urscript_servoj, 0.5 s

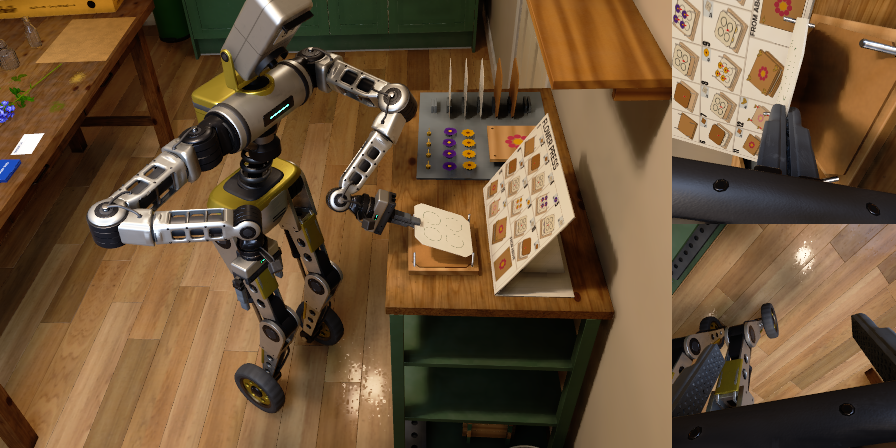R joints 94 89 -102 131 -95 84 -137, 300 -340 125, 0 0 -100, 0 -100 0, 110. L joints 90 -2 -124 98 39 -108 51, 480 57 111, 79 48 -38, -32 -20 -93, 0. Torso joints 463. Base. Camera 1127 -1038 1253, -48 57 -67, 81 58 -8
servoj([1.6452, 1.5518, -1.7788, 2.2909, -1.6576, 1.4691, -2.3974]) # right
rq_move(0) # right
servoj([1.5645, -0.0433, -2.1728, 1.7089, 0.6861, -1.8931, 0.8932]) # left
rq_move(254) # left
set_torso([0.463])
set_base([0.000, 0.000, 0.0000])

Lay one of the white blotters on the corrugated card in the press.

servoj([1.6459, 1.5519, -1.7782, 2.2908, -1.6565, 1.4702, -2.3977]) # right
servoj([1.5253, -0.0580, -2.2231, 1.6536, 0.6640, -1.8484, 0.9162]) # left
set_base([0.000, 0.000, 0.0003])
